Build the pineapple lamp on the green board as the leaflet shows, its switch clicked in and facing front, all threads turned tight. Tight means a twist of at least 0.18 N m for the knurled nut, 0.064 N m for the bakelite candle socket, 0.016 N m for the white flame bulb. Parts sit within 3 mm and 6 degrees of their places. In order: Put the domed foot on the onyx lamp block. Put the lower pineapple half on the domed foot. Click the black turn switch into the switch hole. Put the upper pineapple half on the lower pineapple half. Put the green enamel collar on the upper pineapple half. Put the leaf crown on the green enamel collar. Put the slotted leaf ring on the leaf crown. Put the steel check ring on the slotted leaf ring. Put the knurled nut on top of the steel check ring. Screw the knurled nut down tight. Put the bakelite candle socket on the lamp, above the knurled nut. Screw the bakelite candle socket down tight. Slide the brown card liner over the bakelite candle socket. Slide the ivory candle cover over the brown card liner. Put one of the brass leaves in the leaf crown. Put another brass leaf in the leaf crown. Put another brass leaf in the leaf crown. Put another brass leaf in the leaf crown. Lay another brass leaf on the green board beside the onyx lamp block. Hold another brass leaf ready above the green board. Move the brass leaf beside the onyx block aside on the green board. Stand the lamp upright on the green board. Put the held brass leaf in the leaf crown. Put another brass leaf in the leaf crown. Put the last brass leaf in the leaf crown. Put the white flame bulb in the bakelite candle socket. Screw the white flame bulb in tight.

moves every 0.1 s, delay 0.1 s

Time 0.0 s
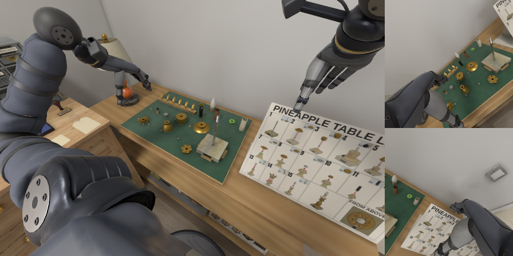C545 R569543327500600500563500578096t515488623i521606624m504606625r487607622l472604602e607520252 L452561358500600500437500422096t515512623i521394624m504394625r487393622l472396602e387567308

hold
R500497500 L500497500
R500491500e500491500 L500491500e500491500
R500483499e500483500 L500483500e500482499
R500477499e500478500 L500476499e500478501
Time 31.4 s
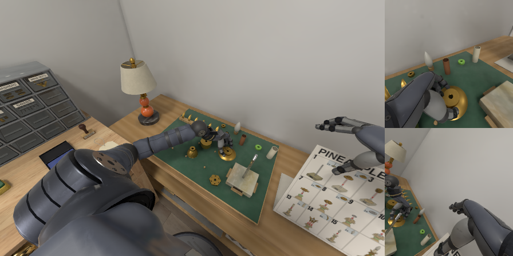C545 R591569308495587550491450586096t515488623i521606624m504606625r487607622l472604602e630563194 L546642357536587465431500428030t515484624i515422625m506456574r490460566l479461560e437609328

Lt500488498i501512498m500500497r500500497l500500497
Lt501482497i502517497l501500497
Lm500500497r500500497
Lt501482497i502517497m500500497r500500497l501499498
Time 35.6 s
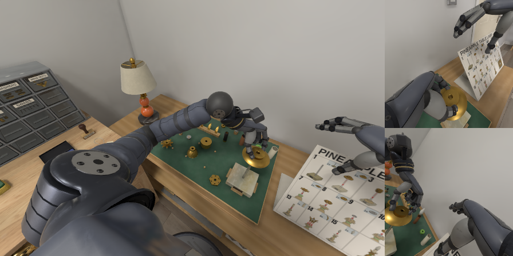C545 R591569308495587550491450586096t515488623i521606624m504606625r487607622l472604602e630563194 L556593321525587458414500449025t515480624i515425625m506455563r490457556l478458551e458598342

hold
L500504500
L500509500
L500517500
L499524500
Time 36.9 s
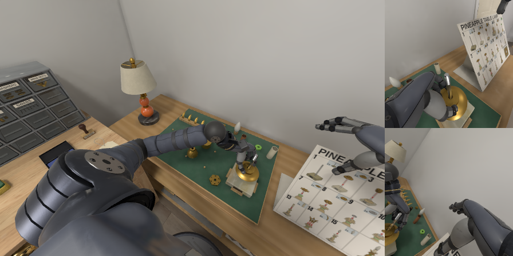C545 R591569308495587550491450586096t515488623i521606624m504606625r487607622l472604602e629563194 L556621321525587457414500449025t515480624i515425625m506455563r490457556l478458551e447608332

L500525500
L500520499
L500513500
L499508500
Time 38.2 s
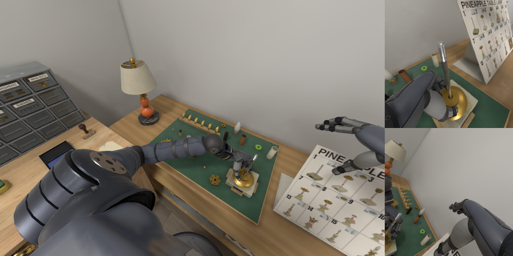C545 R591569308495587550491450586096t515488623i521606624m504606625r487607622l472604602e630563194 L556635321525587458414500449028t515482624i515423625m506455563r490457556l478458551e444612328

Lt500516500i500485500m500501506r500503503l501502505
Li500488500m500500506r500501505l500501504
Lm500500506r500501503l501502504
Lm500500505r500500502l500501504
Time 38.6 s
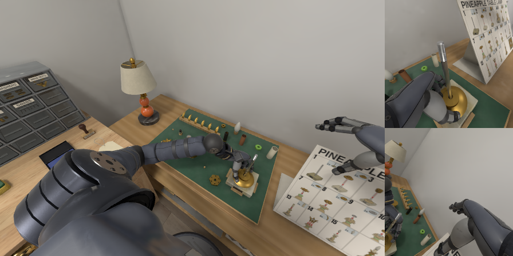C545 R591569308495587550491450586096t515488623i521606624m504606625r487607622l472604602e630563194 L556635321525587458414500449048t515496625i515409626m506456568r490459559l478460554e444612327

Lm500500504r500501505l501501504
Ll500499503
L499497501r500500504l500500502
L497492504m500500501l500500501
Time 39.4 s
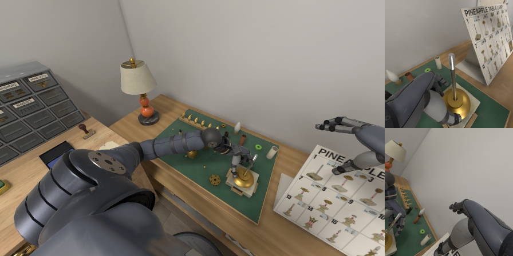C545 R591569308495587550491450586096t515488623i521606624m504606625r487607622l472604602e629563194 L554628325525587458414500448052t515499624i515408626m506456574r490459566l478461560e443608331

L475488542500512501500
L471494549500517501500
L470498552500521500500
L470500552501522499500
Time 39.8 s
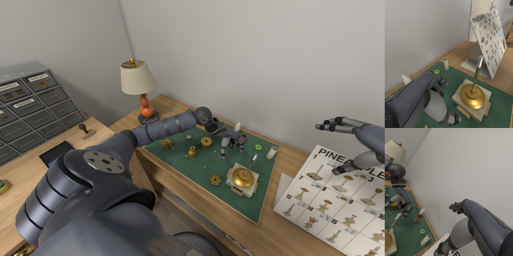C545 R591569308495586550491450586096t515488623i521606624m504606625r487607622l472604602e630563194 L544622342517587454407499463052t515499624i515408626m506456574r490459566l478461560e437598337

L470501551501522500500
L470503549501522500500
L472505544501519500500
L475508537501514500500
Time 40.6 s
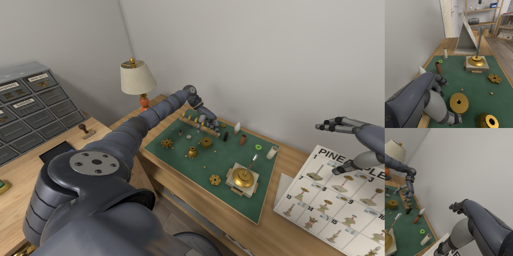C545 R591569308495587550491450586096t515488623i521606624m504606625r487607622l472604602e630563194 L521628375496588452401501510052t515499624i515408626m506456574r490459566l478461560e447590345

L499508496
hold
hold
hold
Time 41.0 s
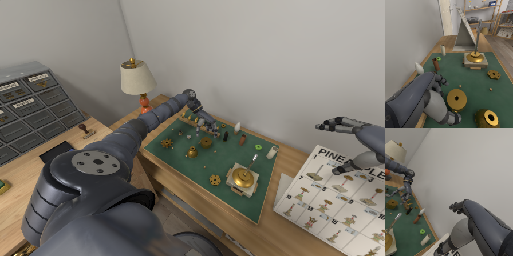C545 R591569308495587550491450586096t515488623i521606624m504606625r487607622l472604602e630563194 L520632374495588453401500511052t515499624i515408626m506456574r490459566l478461560e446592344

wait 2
L500504498t500495500i500503500
L499508495
L499513492i500503500
L499516491i500501500
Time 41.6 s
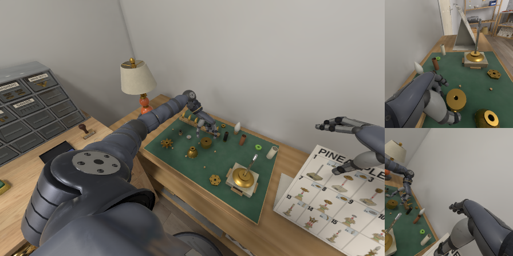C545 R591569308495587550491450586096t515488623i521606624m504606625r487607622l472604602e629563194 L520633373495588453401500511047t515496624i515410626m506456574r490459566l478461560e446593343

L500513493t500493500i500506500m500500499r500500499l500500499
L500508496t500498500i500501500m500501500r500501500l501500500
L500504498t501491500i501507500m500500498r500500498l501500499
Lt500503500i500498500m500500501r500500501l501500500
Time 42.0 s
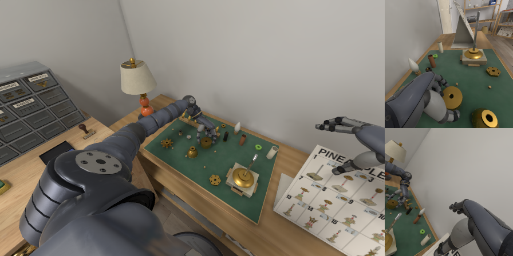C545 R591569308495587550491450586096t515488623i521606624m504606625r487607622l472604602e630563194 L520639370495588453401500511040t515491624i515414626m506456574r490460566l479461559e444595342

Lm500500501
Lt500506500l500500501
Lt500496500i500503500
Lt500489500i500510500
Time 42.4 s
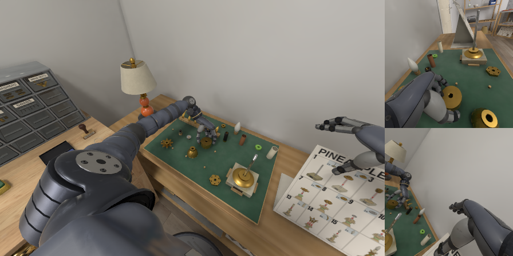C545 R591569308495587550491450586096t515488623i521606624m504606625r487607622l472604602e630563194 L520639370495588453401500511043t515493625i515413626m506457574r490460566l479461559e444595341

Lt500489500
Lt500501500i500499500
Lt500495499i501505499m500500498r500500498l500500499
Lt501488499i502512499m500500497r500500497l500500497
Lt501483498i502516498m500500497l501500497
Lm500500497r500500497
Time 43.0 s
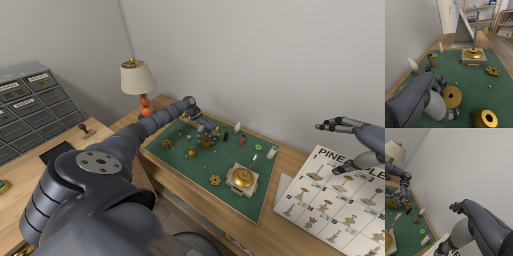C545 R591569308495587550491450586096t515488623i521606624m504606625r487607622l472604602e630563194 L520639370495588453401500511035t515488624i515418625m506457573r490460565l479461559e444595341

L499498500t501481497i501518497m500500497r500500497l501499497
L500493500m500500497
L501484499500499500500i501518498m500500497r500500497l500500498
L503470495500495500500m500500497r499500497l500500498
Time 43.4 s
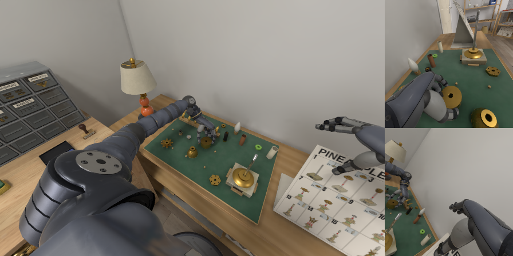C545 R591569308495587550491450586096t515488623i521606624m504606625r487607622l472604602e630563194 L520638370495588453401500511034t515487624i515419625m506456569r491460561l479460555e444595342

L506459490500489500500
L510455484500480500500m500500497r500499497l500499498
L514457477500472500500
L517462473500468500500
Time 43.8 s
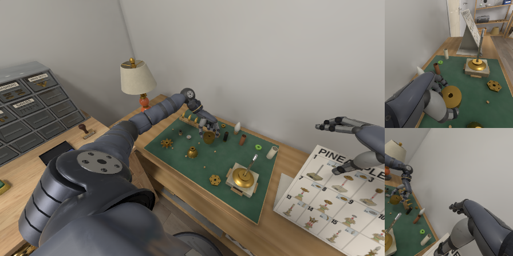C545 R591569308495587550491450586096t515488623i521606624m504606625r487607622l472604602e629563193 L523623366503588453400500493034t515486624i515418625m506456566r490460558l479460553e436592341

L519466470499467500500t502483498m500499498r499499499l500499499
L521469468499467499500
L522470466499468499500
L522470466499468500500r500498499
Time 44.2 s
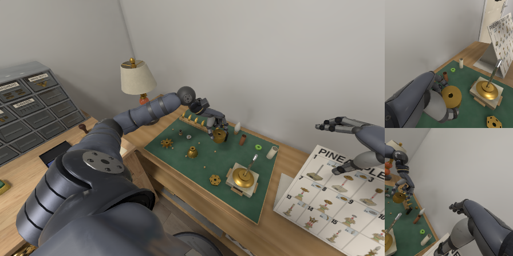C545 R591569308495587550491450586096t515488623i521606624m504606625r487607622l472604602e630563194 L532608354524589461415500447034t515486624i515418626m506456563r490459557l478459551e425587339

L522470467499467500500
L522471467500467500500
L522471468500467500500
L522472469499469500500e584500514
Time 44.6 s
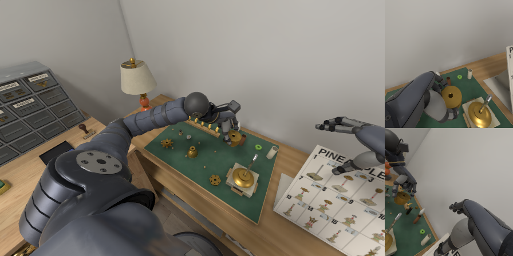C545 R591569308495587550491450586096t515488623i521606624m504606625r487607622l472604602e630563194 L542595340540588476449500414034t515487624i515418626m506455563r490457556l478459551e439590343

L522474469499472500500e582475516
L521477471500479501500e565443521
L519482474500486501500e546424520
L514491480500490501500e531433512
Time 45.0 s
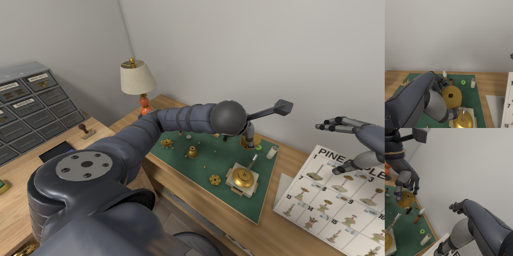C545 R591569308495587550491450586096t515488623i521606624m504606625r487607622l472604602e629563194 L551584327547588493487500401034t515487624i515418626m506455563r490457556l478459551e470580350

L509503486e518461504
L505511492499498501500e508484501
L502513497e501494501
L500509500e497497501
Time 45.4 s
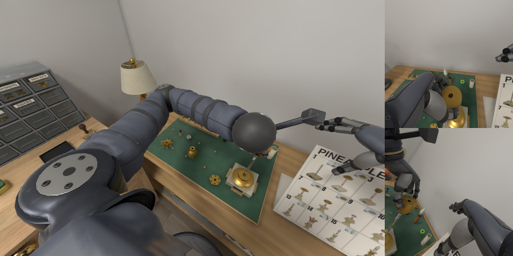C545 R591570308495587550491450586096t515488623i521606624m504606625r487607622l472604602e629563194 L556584321547588498497500400034t515487624i515418626m506455563r490457556l478459551e480561353

Le497499501
hold
hold
hold
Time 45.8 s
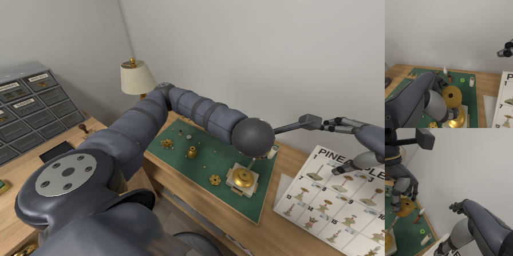C545 R591570308495587550491450586096t515488623i521606624m504606625r487607622l472604602e630563194 L556587321547588498497499400034t515487624i515418626m506455563r490457556l478459551e479561354

hold
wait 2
L500501499
L500502499501500500500e501496500
L500504499e501494500
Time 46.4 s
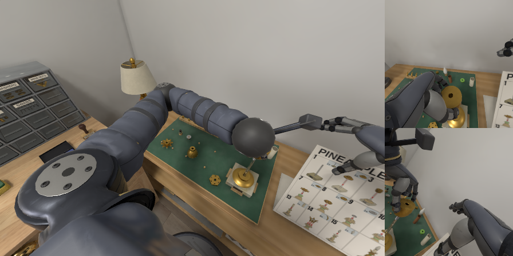C545 R591570308495587550491450586096t515488623i521606624m504606625r487607622l472604602e630563194 L556587321547588498497499400034t515487624i515418626m506455563r490457556l478459551e479561353

L500505499e498495502
L500505499e500499500
L500505500e498499501
L500505500e498500501
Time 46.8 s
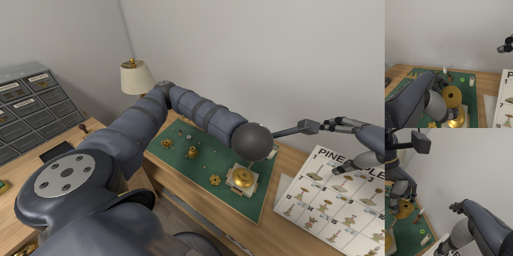C545 R591570308495587550491450586096t515488623i521606624m504606625r487607622l472604602e630563194 L556589320547588499497500400034t515486624i515418626m506455563r490457556l478459551e479559354

L500503500e500498500
L499501499
hold
L500499500500500499500
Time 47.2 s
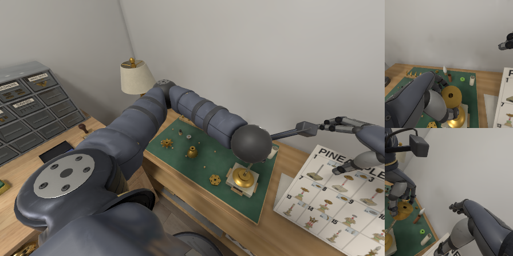C545 R591569308495587550491450586096t515488623i521606624m504606625r487607622l472604602e629563194 L556590320547588499497500400034t515486624i515418626m506455563r490457556l478459551e479558354

hold
hold
L500504500
L500510500
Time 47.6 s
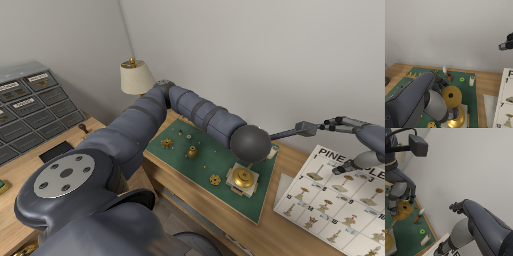C545 R591569308495587550491450586096t515488623i521606624m504606625r487607622l472604602e630563194 L556590320548588499497500400034t515486624i515418626m506455563r490457556l478459551e479558354

L500518500
L500525500
L499530499
L500532499e497515498
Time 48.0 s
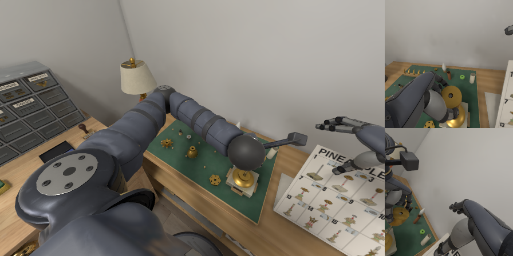C545 R591569308495587550491450586096t515488623i521606624m504606625r487607622l472604602e630563194 L556599320547588499497500400034t515486624i515418626m506455563r490457556l478459551e478563353

L500533499e497513498
L500532499
L500532500
L500531500
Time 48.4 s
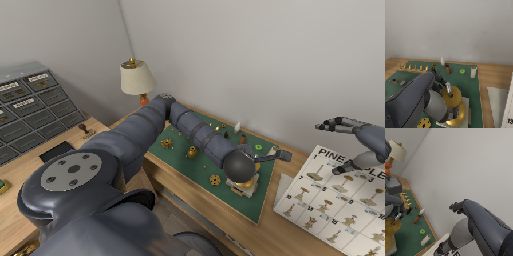C545 R591569308495587550491450586096t515488623i521606624m504606625r487607622l472604602e630563194 L556614320547588499497500400034t515486624i515418626m506455563r490457556l478459551e477570352

L499526499
L499520499e499508498
L500514500
L500508500
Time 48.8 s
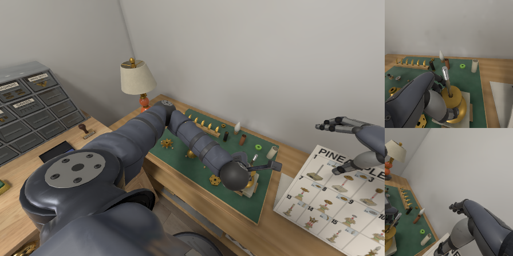C545 R591569308495587550491450586096t515488623i521606624m504606625r487607622l472604602e630563194 L556625320548588499497500400034t515486624i515418626m506455563r490457556l478459551e475576351

L500503499
hold
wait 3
Rm500499500
Ri498500500m500485500r500492501l500498501
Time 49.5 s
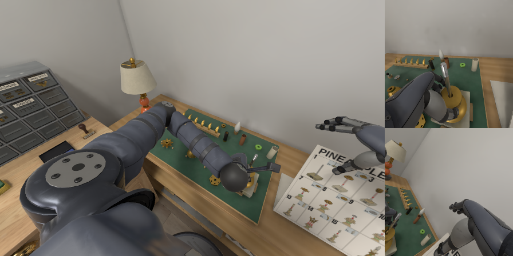C545 R591569308495587550491450586096t515488623i521606624m504606625r487607622l472604602e630563194 L556626320548588499497500400034t515486624i515418626m506455563r490457556l478459551e475577351

Ri496500500m500453485r500462496l502480507
Ri495500500m501445465r502437471l505449498
Rm502459453r502447450l507439471
Ri498500500m502483465r502475452l505460452
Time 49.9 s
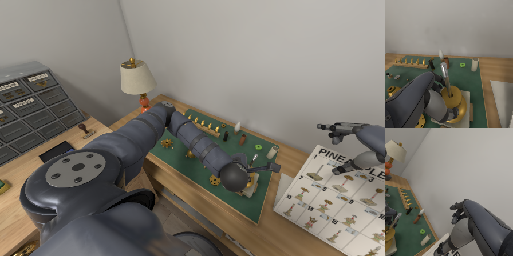C545 R591569308495587550491450586076t515488623i517605624m505553600r488552605l475565606e630563194 L556626320548588499497500400034t515486624i515418626m506455563r490457556l478459551e475577351

Rr501496474l502487463
Rl500501486
Rr500500498l501500498
R500501500t500505501i500496501r500500498l500500497 Lt501491499i500509499
R499502500 Lt501500500i500501500
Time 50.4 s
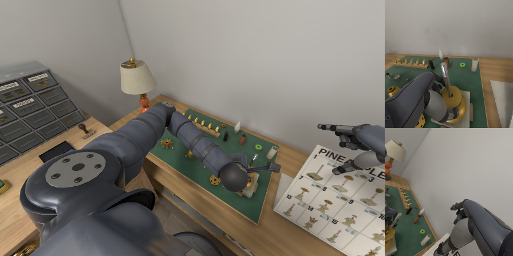C545 R591569308495587550491450586072t515488623i515606624m506543575r490540567l479539563e630563194 L556626320548588499497500400034t515486624i515418626m506455563r490457556l478459551e475577351

R497505499t500506501i500495501 Lt500502500i500499500
R495507499t500507501i500493501 Lt500503500i500498500
R493511499499500501500t500506500i500493500 L498497500t500504500i500497500
R492514499t500505500i500495500 L495491500t500509500i500493500m500501503r500501502l500501502
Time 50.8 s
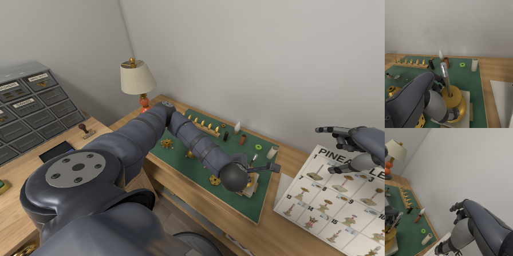C545 R590571308495587550491450586061t515495624i515599625m506543575r490540566l478539560e629564194 L556626320548588499497500400038t515488624i515415625m506455563r490457556l478459551e475577351

R490518499498499502500t500504500i500495500 L490483501t500510500i500491500m500501506r500503503l500501504
R488521499497499503500t500505500i500494500 L485475502t500507500i500495500m500500507r500501505l500501503
R487524500496500504500t500505500 L481474510m500500506r500501503l501501505e479480508
R486525500495500505500t500504500i500495500 L477481524500500501500m500500505
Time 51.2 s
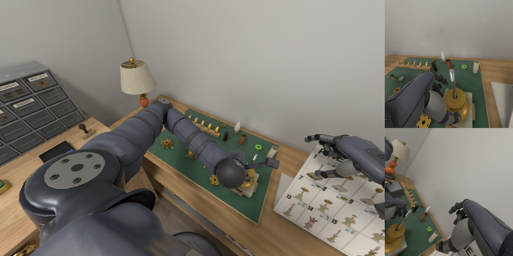C545 R585579307492588547492452587050t515502625i516590625m506543575r490540566l478539560e629568195 L552619320548588499497500400051t515498625i515407626m506456568r490459559l478460554e472574352

R485526500495500505500t500504500i500495500 L474490539m500500504r500501505l501501504
R485526499495500506500t500504500i500495500 L472498549500501502500l500500502
R485526499494500506500t500504500i500495500 L471503554500502503500r500500504e436481495
R486527499494500506500t499504500i499495500 L471505556500502503500e440482490
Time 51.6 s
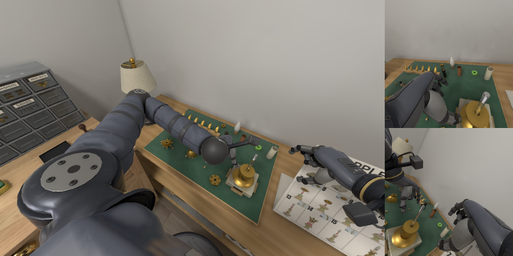C545 R579591307485590541496458591042t515507624i516584625m506543575r490540566l478539560e628573197 L541614336546589498496500400052t515499624i515407626m506456574r490460564l479461559e451566354

R487527499495500506500t499504500i499495500 L469506555500501503500e446486486
R487527499495500506500t500504500i500495500 L466506552500501503500e452489483
R486527499495501506500t500504500i500495500 L461507548501502503500e455488481
R486526499495501506500t500504500i500495500 L456507544
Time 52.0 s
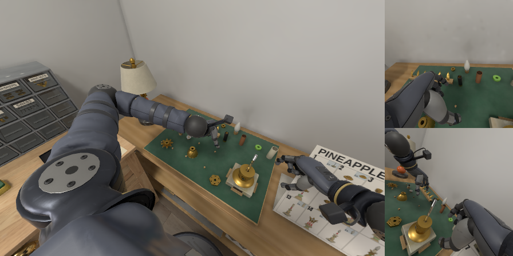C545 R573601306478591534499465594035t515511624i515579625m506543575r490540566l478539560e626579199 L529617357542591497494500400052t515499624i515407626m506456574r490460566l478461559e427560349

R486526499495501506500t500504500i500495500 L453506540500501502500
R487527499495501506500t500504500i500495500 L449506536500501503500
R487527499496501507500t500504500i500495500e494512502 L447507532500501503500
R489527499496501506500t500505500i500495500 L446508529500501503500
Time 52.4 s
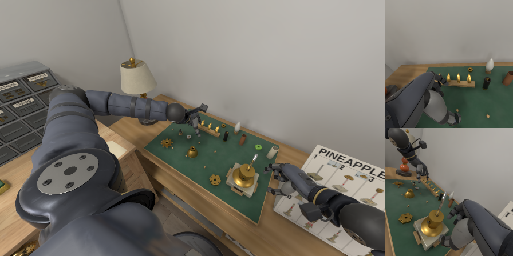C545 R566614305469591526503473596026t515516624i515572625m506543575r490540566l478539560e623586201 L507620377538592496491500400052t515499624i515407626m506456574r490460566l478461559e409555338

R490526499497501505500t500505500i500495500 L448509526501501503500
R491524500498501504500t500505500i500495500 L454511523501501502500
R493522500498500502500t500505500i500495500 L467515518
R495520499499500501500t500505500i500495500 L482520511
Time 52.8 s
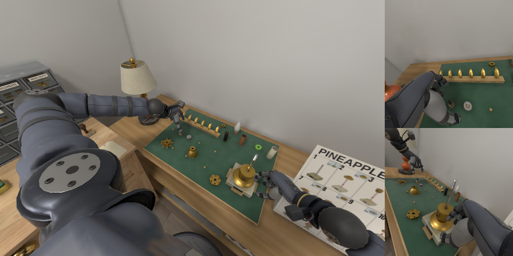C545 R562625305462589523507478597017t515522625i515566626m506543575r490540566l478539560e620592201 L485624389534594496489500401052t515499624i515407626m506456574r490460566l478461559e399553328

R497518499t500505500i500494500 L494521505
R499515500t500505500i500494500 L501516501
R500512500t500505500i501495500 L503509500
R500510500t500505500
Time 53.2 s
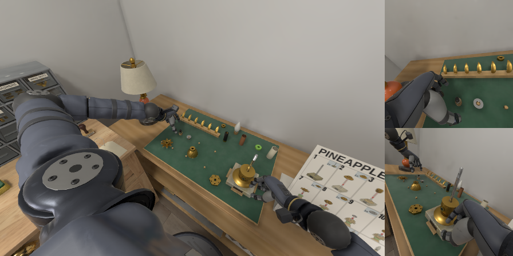C545 R560633305461589522507479598008t515528625i516559626m506543575r490540566l478539560e618596201 L480632392534594496489500401052t515499624i515407626m506456574r490460566l478461559e399553329

R500507500t500505500
R500504500t500506500
R500502499t500505500
Rt500505498i500494498m500500499l501500499
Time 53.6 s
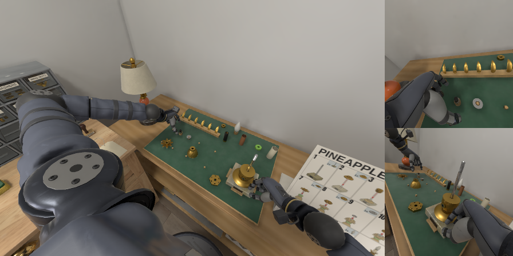C545 R560636305461589522507479598001t515534625i516556626m506543575r490540566l478539560e617597200 L481633392534594496489500401052t515499624i515407626m506456574r490460566l478461559e400554329

R500500500t500502500i500499500l501500500
Ri500501500
hold
Rm500500501
